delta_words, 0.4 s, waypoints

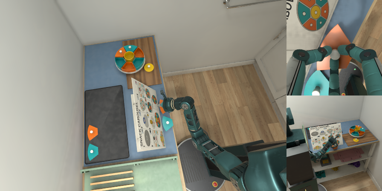R 82 1067 344, -19 95 26, 98 18 6, 15, tips 0 -14 152, 14 8 152, -15 8 152. Base. Camera 1117, -6 93 37, 100 6 0

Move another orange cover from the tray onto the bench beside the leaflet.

R down 8 near 2 tipnear 1 close 14t500507497i489495495m511495495
